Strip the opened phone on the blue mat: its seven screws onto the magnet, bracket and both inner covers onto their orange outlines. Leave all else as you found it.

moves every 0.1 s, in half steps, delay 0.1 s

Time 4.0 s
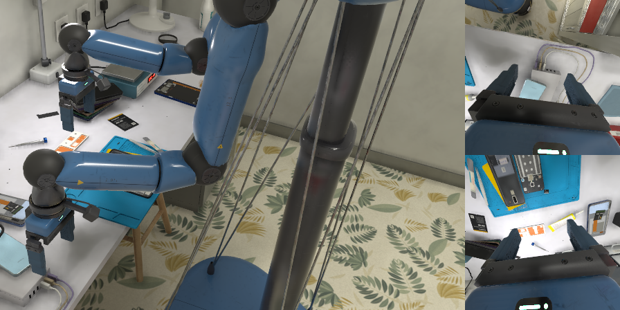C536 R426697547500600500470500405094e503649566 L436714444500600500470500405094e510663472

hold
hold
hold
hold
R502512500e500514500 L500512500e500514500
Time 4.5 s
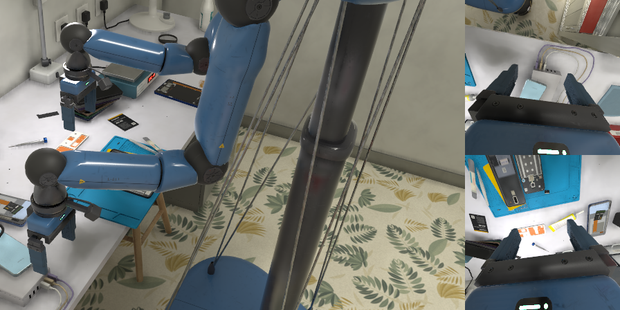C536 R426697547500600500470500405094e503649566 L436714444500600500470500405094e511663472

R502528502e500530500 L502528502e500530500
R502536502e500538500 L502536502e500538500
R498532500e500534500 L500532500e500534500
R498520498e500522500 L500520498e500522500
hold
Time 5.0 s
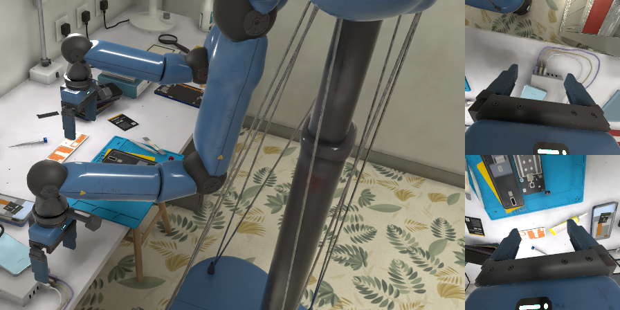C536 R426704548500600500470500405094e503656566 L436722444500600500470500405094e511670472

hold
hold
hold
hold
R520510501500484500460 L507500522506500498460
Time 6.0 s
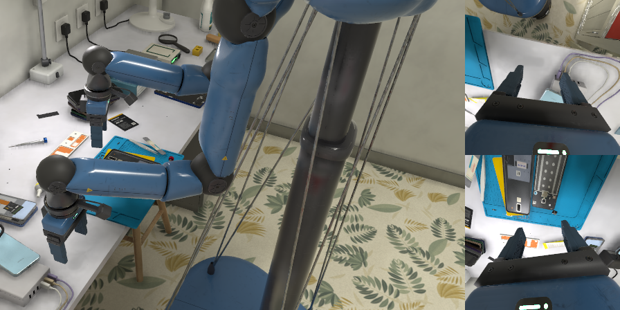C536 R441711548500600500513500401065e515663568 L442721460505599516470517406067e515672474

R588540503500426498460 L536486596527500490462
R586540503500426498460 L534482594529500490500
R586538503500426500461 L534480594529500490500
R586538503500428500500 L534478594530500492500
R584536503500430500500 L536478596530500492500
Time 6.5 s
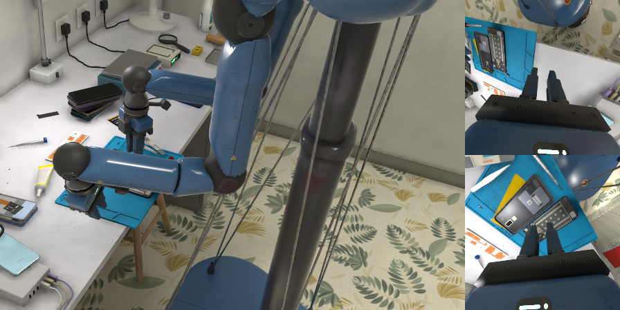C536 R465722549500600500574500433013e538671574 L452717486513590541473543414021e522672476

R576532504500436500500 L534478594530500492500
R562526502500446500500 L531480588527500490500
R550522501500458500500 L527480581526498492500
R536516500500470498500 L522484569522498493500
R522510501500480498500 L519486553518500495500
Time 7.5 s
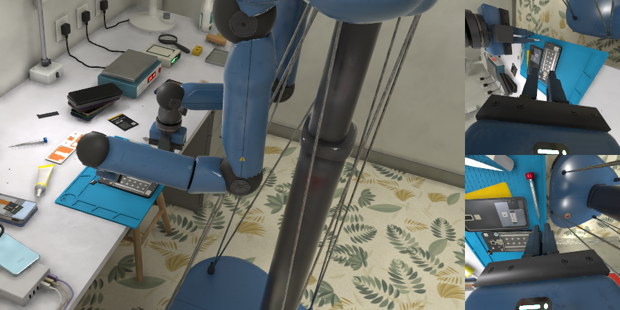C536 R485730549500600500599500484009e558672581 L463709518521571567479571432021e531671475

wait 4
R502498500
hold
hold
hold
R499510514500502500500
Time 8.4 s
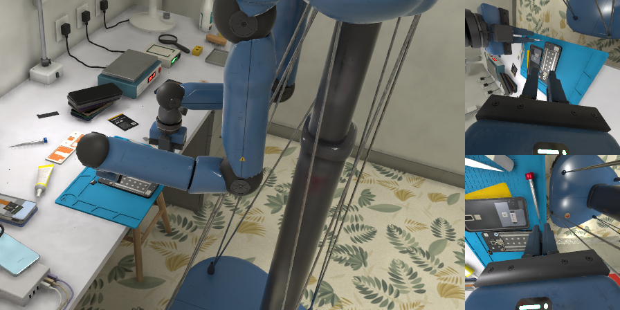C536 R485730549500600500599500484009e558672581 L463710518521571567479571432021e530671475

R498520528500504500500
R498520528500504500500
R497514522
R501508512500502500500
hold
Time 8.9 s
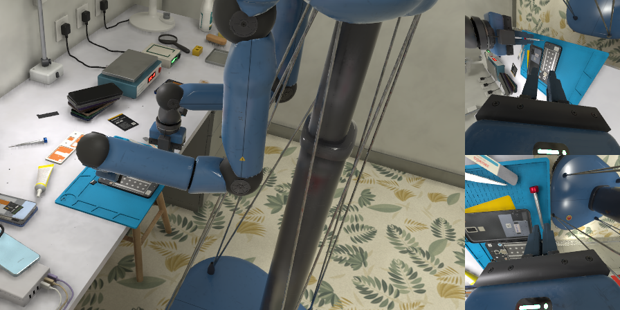C536 R485734555500600500598500482009e560672581 L463710518521571567479571432021e530671475

hold
hold
R495504490
R493508482500498502500
R493514476
R494518472500498500500
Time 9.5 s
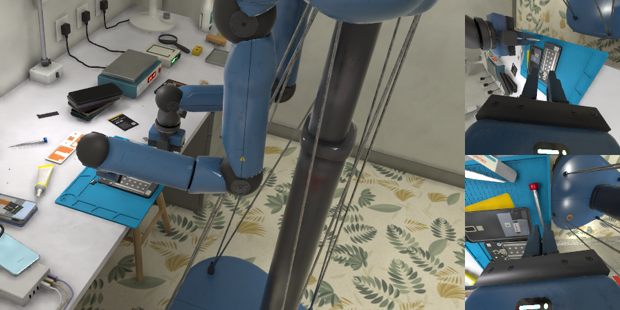C536 R484735553500600500598500482009e559672581 L463710518521571567479571432021e530671475

R495518478
R497518486500498500500
R500516494
R500510498500502500500
R498506500500508500500
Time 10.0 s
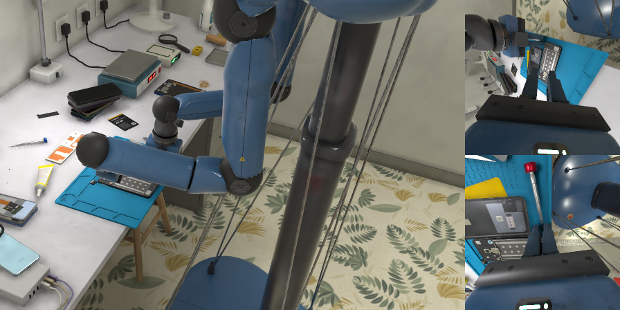C536 R483740549500600500599500483009e556672580 L463710518521571567479571432021e530671475

R494502502500514500500
R492498502500518500500
R492498502500518500500
R496502502500510500500
R498504502
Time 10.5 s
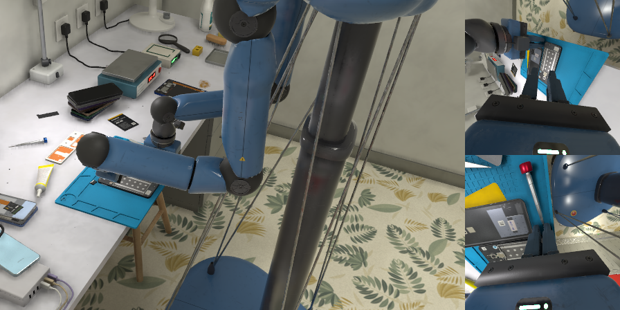C536 R481741549500600500596500471009e554672580 L463710518521571567479571432021e530671475

R500504500
hold
hold
hold
R502500502
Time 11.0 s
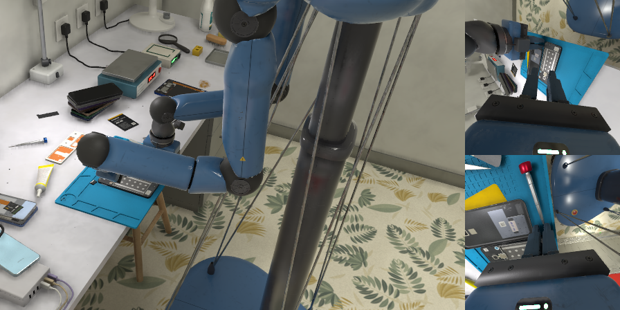C536 R481741549500600500595500470009e554672579 L463710518521571567479571432021e530671475

R502496502500498500500
R508492500500484500500
R514492497500472500500
R512496501500480500500
R504500506
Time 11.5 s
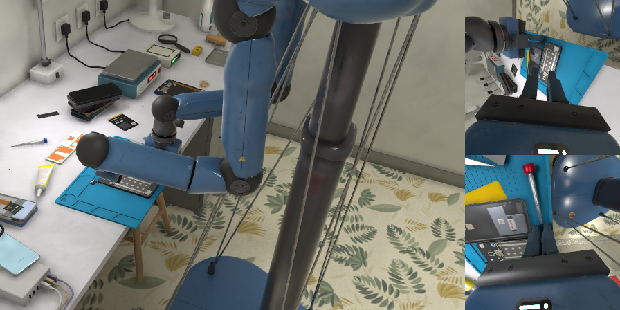C536 R483740549500600500598500480009e556672580 L463710518521571567479571432021e530671475

R500504504
R500506502
R500506500
hold
R500500500500508500500
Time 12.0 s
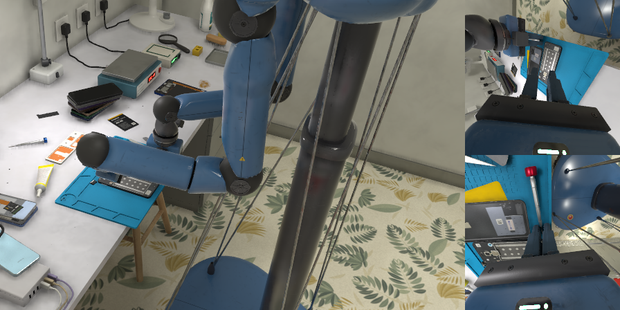C536 R483741550500600500599500483009e556672580 L463710518521571567479571432021e530671475

R498500500500516500500
R498500502500518500500
R498500500500516500500
R498500496500510500500
R498502494
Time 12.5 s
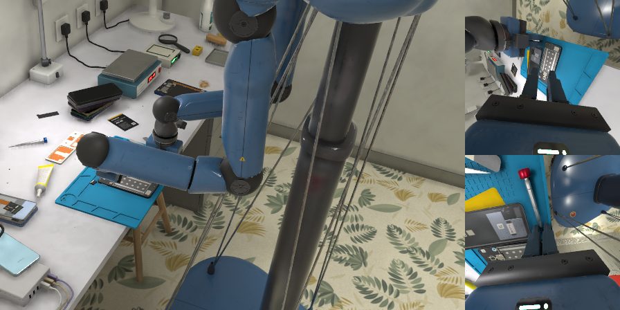C536 R483741550500600500596500471009e556672580 L463710518521571567479571432021e530671475

R498502494
R500502496
hold
hold
hold
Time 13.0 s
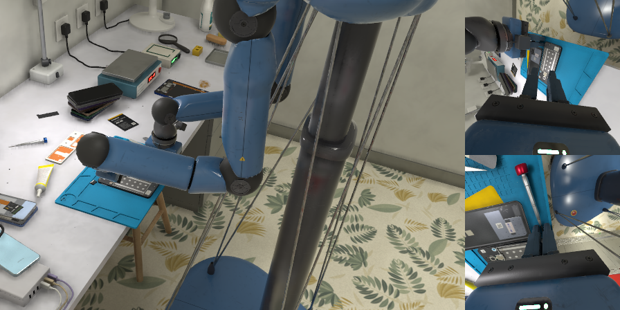C536 R482742549500600501595500470009e555672580 L463710518521571567479571432021e530671475

R500500500500500500491
hold
hold
hold
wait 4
R500476500500506500500
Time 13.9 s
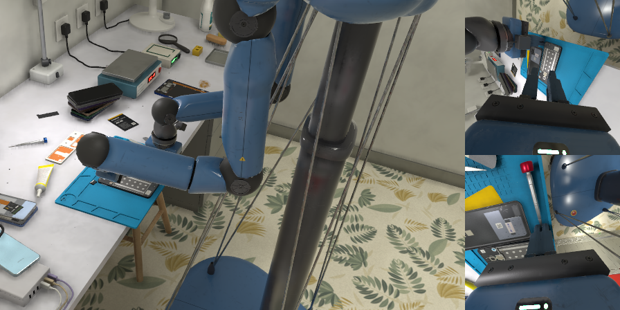C536 R482742549500600501595500470003e555672580 L463710518521571567479571432021e530671475

R500456500498518500500
R498458500494546500500
R494468502490574501500
R492480504484588499500
R490490503480592499500
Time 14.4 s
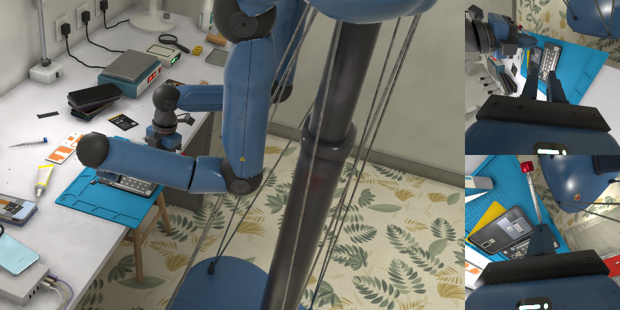C536 R481733549499600495574498433003e557672580 L463710518521571567479571432021e530671475

R488492505478592495500
R488492505475592491500
R490494505473590490500
R488494503473590486500 L500498502
R486494503471588482500 L500496508
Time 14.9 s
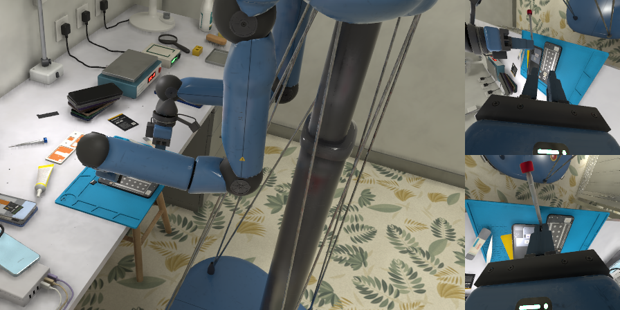C536 R479731550493597475496475403003e561671580 L463710518521571567479571432021e530671475

R488494505469588478500 L503496516
R488494505468586474500 L504494526
R488494505468584470500 L504492532
R488494505466582468500 L506492536
R488494507466580464500 L506492534
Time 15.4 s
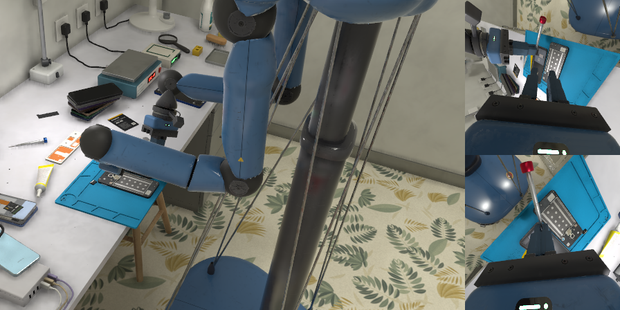C536 R475729551487588455422463449003e562671579 L464708524521571567479571432021e531671474

R490492505466576462500 L504492530
R490492505468570462500 L504492526
R492494504472558466500 L503494522
R492496502476546471500 L503496518
R494498502483532479500 L501496512
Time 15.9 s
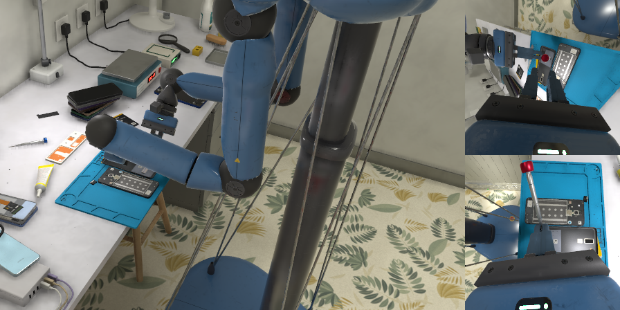C536 R472727553481578440402489517003e562671577 L465706532521571567479571432021e530671473

R496498502489520487500 L500498508500502502500
R498498500494510492500
hold
hold
hold
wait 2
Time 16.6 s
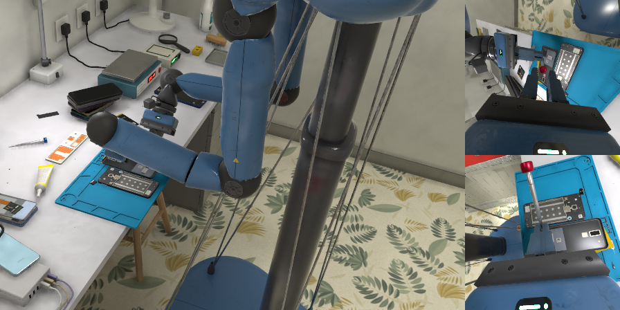C536 R472727553480575437405500530003e561671577 L465706533521571567478570432021e530671473

L502498502
hold
L502500500
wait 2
L503512510
L507524524
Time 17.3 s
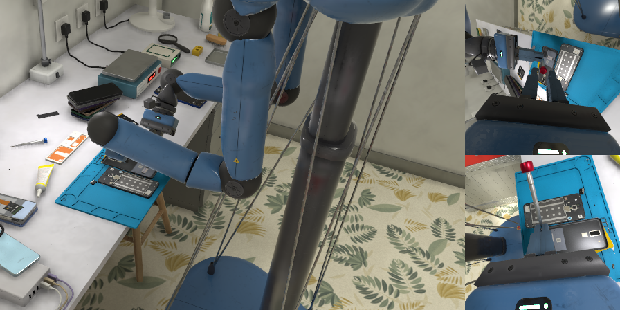C536 R472727553480575437405500530003e561671577 L466707534521571567478570432021e530671473

L510536535
L513546543
L515548545
L515546543500498500500
L510538535
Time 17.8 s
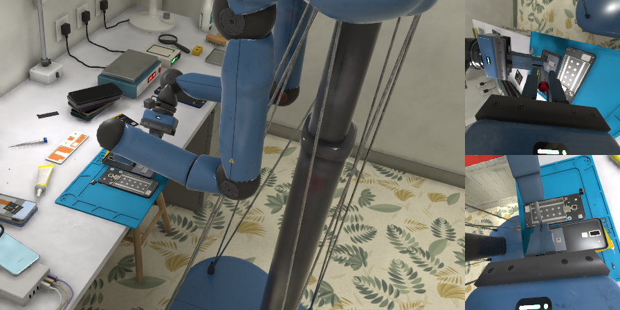C536 R472727553480575437405500530003e561671577 L469719546521571567478570432021e529671471

L508530528
L505522520
L505514514
hold
hold
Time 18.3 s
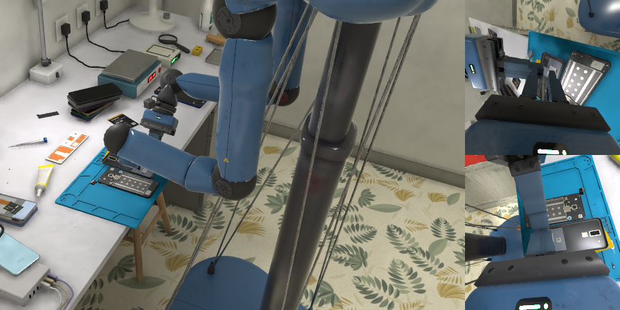C536 R472727553480575437405500530003e561671577 L471724550521571567479570432021e527671471

L500500500500500500478
R500498500
hold
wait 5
R500498500500500500511
R500496502
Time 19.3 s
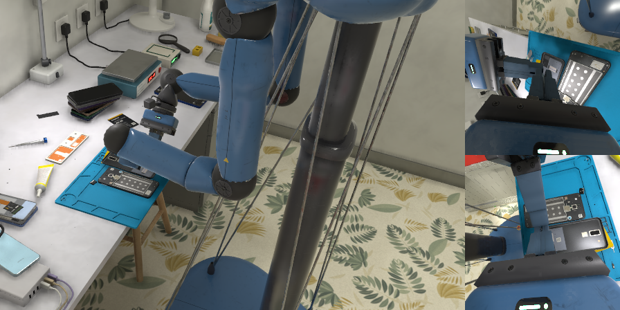C536 R472727553480575437405500530003e561671577 L471724550521571567479570432006e527671471

R505484512
R510472525500496502519 L500502500500500500500
R516478541508478508500
R521492553517456515500 L500500500500502502500
R521512553521438521500 L502500496501516516500
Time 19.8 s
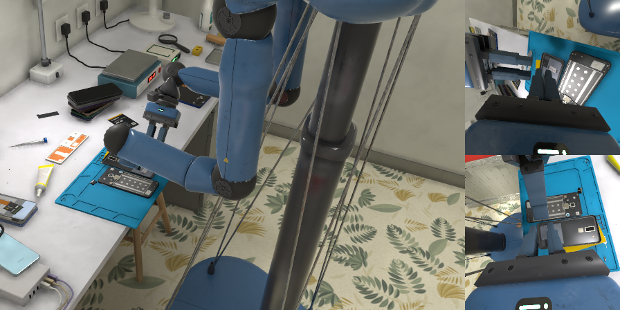C536 R474723559483576438403497523022e561671576 L471725550521571567479571432006e527671471

R519528549521428523500 L501502490500534532500
R519534547519424521500 L503504486499552548500
R521534545517424517500 L505506482498566560500
R520530541511426515500 L505506478498576564500
R518528537507432514500 L507506478496582562500
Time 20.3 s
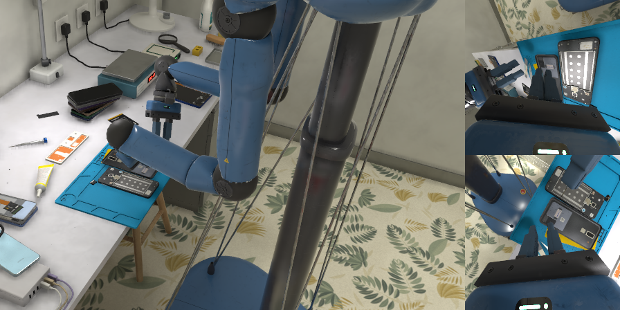C536 R479730572505585448412479458022e552672578 L471725547519578559433554449006e528671470

R514522531505444510500 L507506478495584558500
R510516525502456506500 L505504478495588556500
R507512518500468504500 L505504476493590552500
R505508512500478502500 L505504478491590549500
R504504506 L505506478491592545500
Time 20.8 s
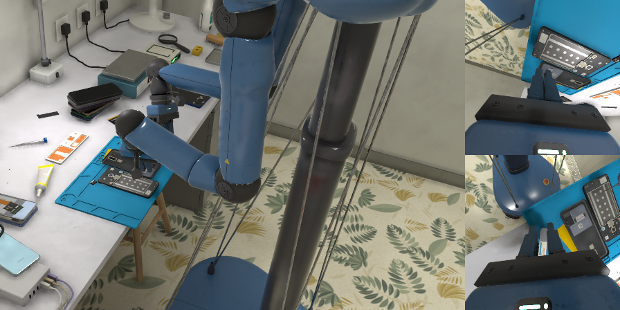C536 R483736580521588457446474420022e545672581 L473727540513591540405500530006e529671468

R502500502500498500500 L505504478490596541500
L505504476488596537500
L505504476486596533500
L505504478486600529500
L505504478485600525500
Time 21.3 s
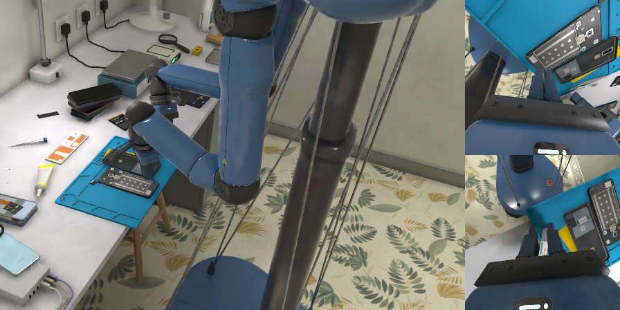C536 R483736581522588458448474419022e545672581 L474728535507597522460483590006e528671467

L503504478483596519500
L503506480483588515500
L503506484487576511500
L505508486488560507500
L504514492492536502500
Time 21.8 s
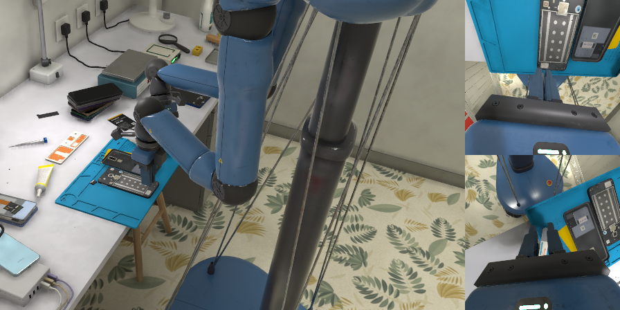C536 R483736581522588458448474419022e545672581 L475730529501600504545496589006e527671467

L500516496496516500500
L500510500500506500500
L500504500
hold
hold
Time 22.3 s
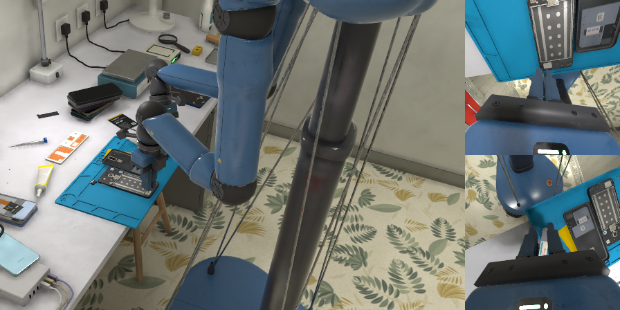C536 R483736581522588458448474419022e545672581 L475733528500600500561500579006e527671467

hold
R500500500 L500502500
L500504500
L500504500
L500502500
L500502500
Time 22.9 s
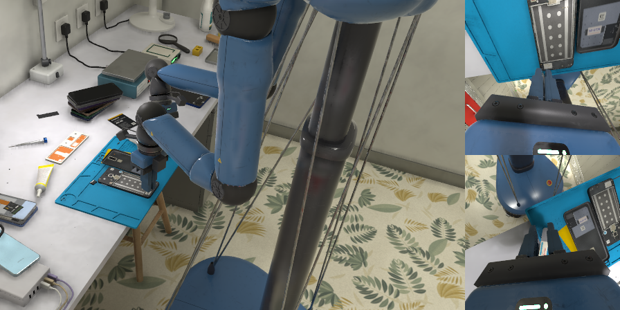C536 R483736581522588458448474419022e545672581 L475734528500600500560500580006e527671467

L500502500
hold
hold
L500502500500454500500
L500502500500408500500
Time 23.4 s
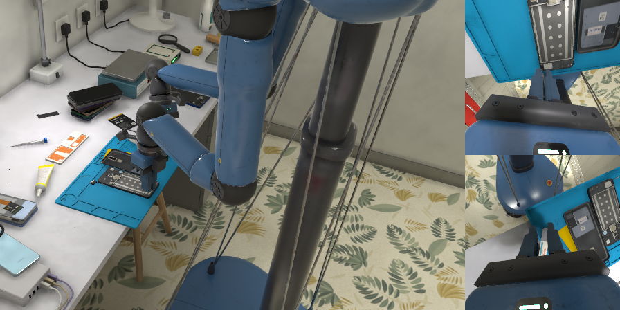C536 R483736581522588458448474419022e545672581 L475734528500600500557500582006e527671467

L500502500500390500500
L500502500500390500500
L500502500500390500500
L500502500500390500500
L500502500500390500500
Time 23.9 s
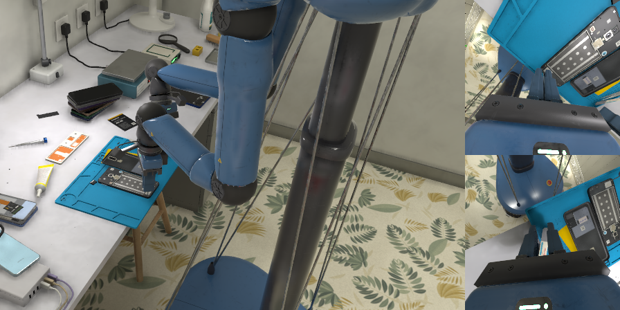C536 R483736581522588458448474419022e545672581 L475734528500600500459500591006e527671467

L502502500500388500500
L502502500500388500500
L500502500500390500500
L500502498500390498500
L500502498500390498500
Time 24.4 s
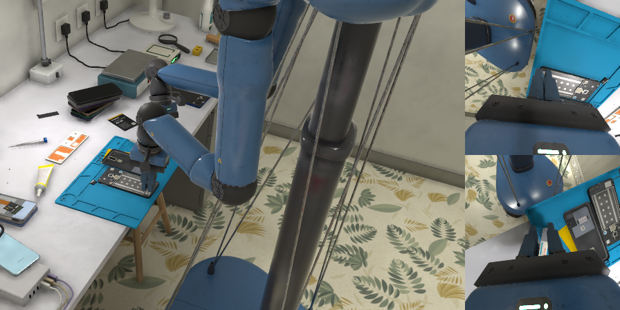C536 R483736581522588458448474419022e545672581 L475734528500600500401500511006e527671467

L502502500500390500500
L502502500500388500500
L502502500500390500500
L500502500500390500500
L500502500500390500500
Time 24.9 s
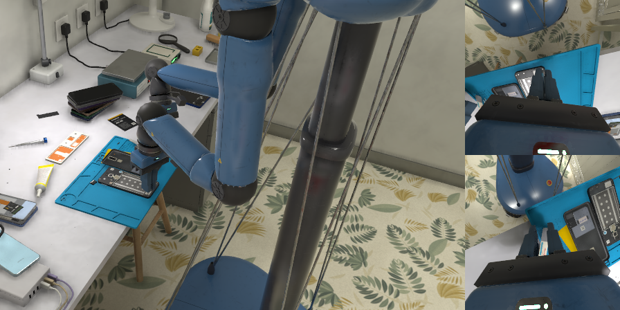C536 R483736581522588458448474419022e545672581 L475734528500600500441500419006e527671467

L500502500500390500500
L500502500500388500500
L502502500500388500500
L502502500502390500500
L500502500502390500500
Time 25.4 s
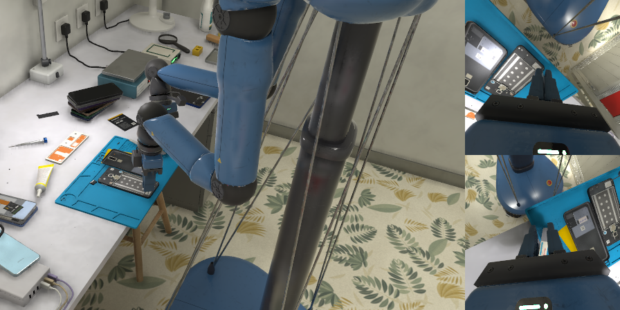C536 R483736581522588458448474419022e545672581 L475734528499600500540500409006e527671467

L500502500500390498500
L500502500500390498500
L500502500500390500500
L500502500500388500500
L500502500500390500500
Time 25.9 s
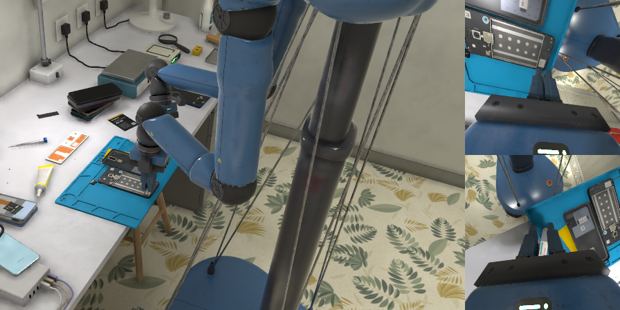C536 R483736581522588458448474419022e545672581 L475734528500600500599500489006e527671467

L500502500500398500500
L500502500500436500500
L500502500500476500500
hold
hold
